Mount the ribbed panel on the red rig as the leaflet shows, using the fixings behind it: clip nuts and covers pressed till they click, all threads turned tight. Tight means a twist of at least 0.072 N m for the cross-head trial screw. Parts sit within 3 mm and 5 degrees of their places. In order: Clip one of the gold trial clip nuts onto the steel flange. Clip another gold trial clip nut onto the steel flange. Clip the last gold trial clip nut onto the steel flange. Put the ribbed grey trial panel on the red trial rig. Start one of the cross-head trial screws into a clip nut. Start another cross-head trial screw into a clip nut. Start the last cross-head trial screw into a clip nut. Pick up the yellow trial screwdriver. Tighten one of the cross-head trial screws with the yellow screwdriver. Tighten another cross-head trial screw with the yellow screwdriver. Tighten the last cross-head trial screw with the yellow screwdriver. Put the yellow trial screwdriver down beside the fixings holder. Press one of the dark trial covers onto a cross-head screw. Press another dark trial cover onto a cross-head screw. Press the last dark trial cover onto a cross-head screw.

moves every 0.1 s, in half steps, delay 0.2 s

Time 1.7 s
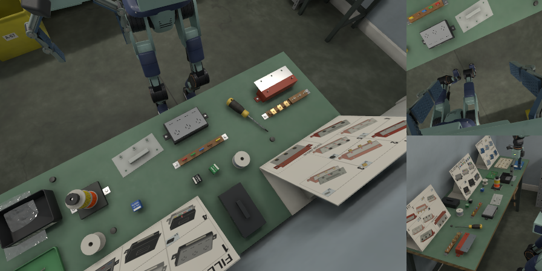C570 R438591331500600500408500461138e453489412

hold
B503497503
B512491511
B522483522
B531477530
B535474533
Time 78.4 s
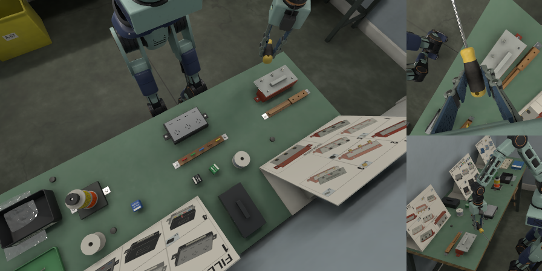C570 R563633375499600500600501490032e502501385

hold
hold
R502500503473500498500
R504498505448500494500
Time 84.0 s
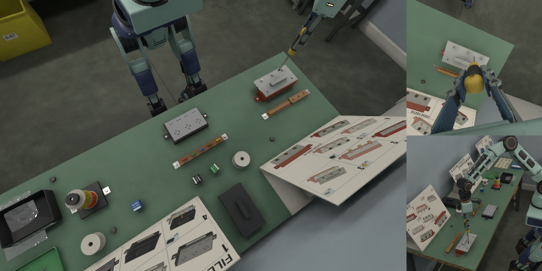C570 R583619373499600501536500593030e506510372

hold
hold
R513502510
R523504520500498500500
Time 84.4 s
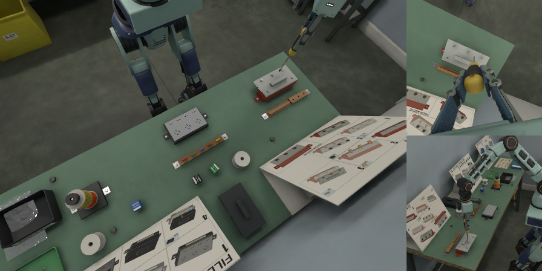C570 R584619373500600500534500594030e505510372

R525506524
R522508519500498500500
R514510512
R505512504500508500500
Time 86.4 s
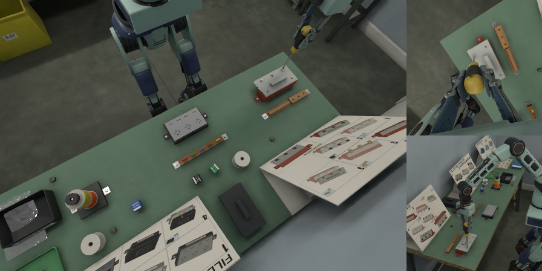C570 R587622378499600500528500404030e514506393

R502506503499610498500
R502506503500610500500e510502537
R504506502500610500500
R504506502500610500500
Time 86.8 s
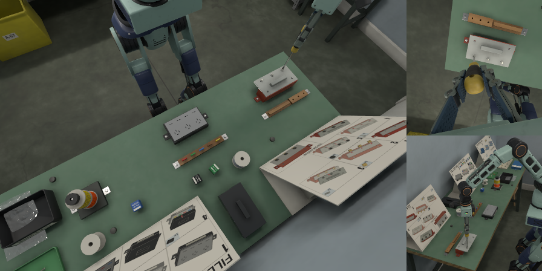C570 R587622379500600500440500420030e515506400

R504506502500610500500
R504506502500610500500
R504506499500610500500
R504506499500612500500
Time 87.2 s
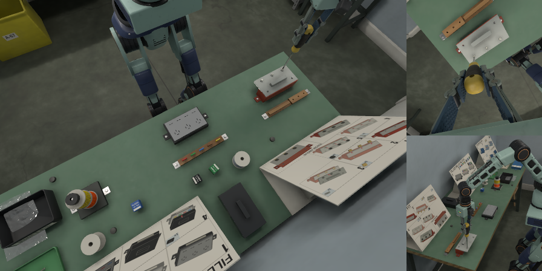C570 R588622379500600500400500491030e518507406

R503506498500612500500
R503506498499610498500
R502506499500608500500
R502506496500612500500
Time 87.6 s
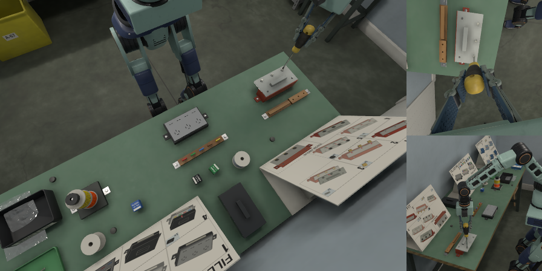C570 R589622378499600501427499568030e520509412

R500506497500610500500
R499506496498606501500
R499506498498586501500e511516532
R499506498500562500500e512518533
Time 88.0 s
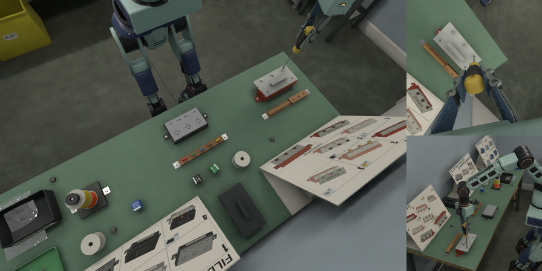C570 R589622377500600501500499600030e523511418

R497506500500552500500e517526542
R497508500498552501500e529550568
R498506501498536501500e528552567
R501506502498516501500
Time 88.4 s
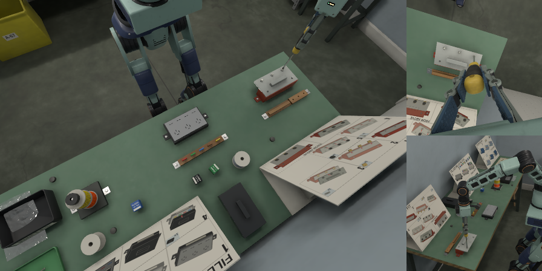C570 R589622377500600501551499586030e525515425

R501506502498504501500
hold
hold
R500500500500496500500
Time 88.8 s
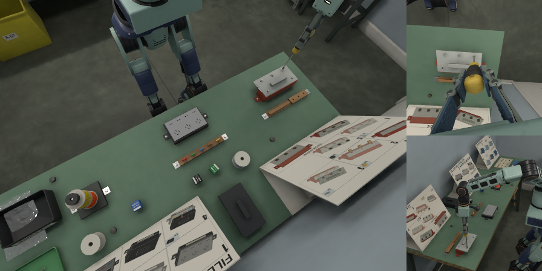C570 R589622377500600500565500576030e529522433

R500492500500492500500
R500488503500460500500
R501492504500420500500
R502498503500398500500
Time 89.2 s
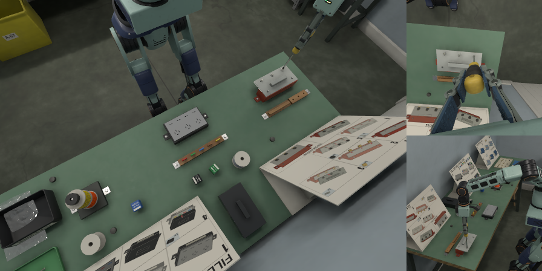C570 R589621377500600500563500578030e528521433

R504500505499392498500
R499498506500390500500e487480480
R498498507500390500500
R498500504500392500500
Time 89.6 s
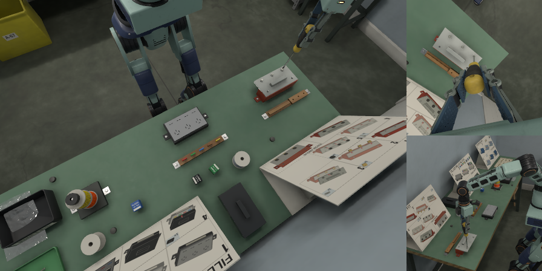C570 R589620378499600500507500600030e526516428

R497500502500392500500
R497498502500390500500
R497500502500392500500
R496500501501394502500
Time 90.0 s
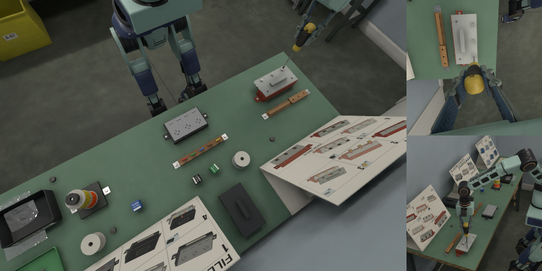C570 R589620379500600499424500565030e523512423

R496498501501392502500e488488474
R494498499502390499500
R494500499500390500500
R496500498500392500500
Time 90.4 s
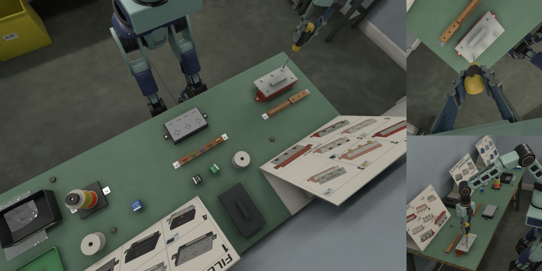C570 R588620379499600499401499488030e520509416

R498500497501392502500
R496498495500394500500
R498498494500392500500e492496476
R499500496500390500500
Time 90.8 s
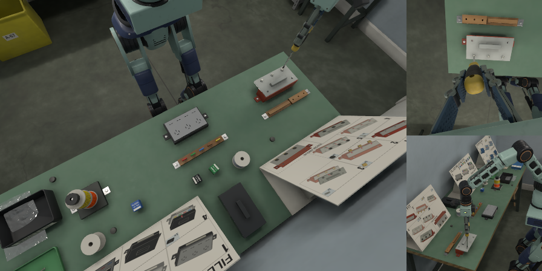C570 R587620379499600500442499418030e517506409

R502500496500390500500
R501500494500392500500
R502500496500392500500
R503500498500392500500
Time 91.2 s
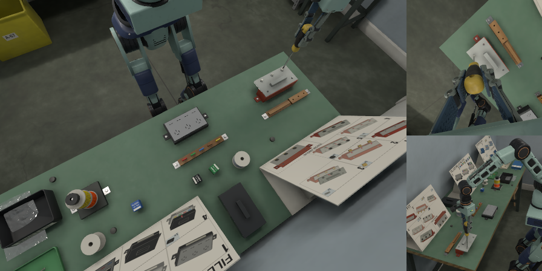C570 R587620378500600500522500402030e515506403

R505498496500390500500
R505498496500392500500e498502477
R506500498500390500500
R506502501500390500500
